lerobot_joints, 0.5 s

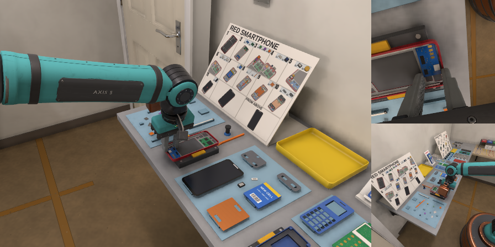R joints 8 -4 111 13 72 -92, 608 -34 40, 3 21 -98, -98 18 0, 26. Camera 195 -590 594, 53 63 -57, 76 -65 0
{"j1.pos": 8.5, "j2.pos": -3.7, "j3.pos": 111.4, "j4.pos": 12.7, "j5.pos": 72.4, "j6.pos": -92.1, "grip.pos": 23}

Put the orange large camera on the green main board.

{"j1.pos": 8.4, "j2.pos": -3.8, "j3.pos": 110.7, "j4.pos": 12.6, "j5.pos": 73.2, "j6.pos": -91.9, "grip.pos": 25}
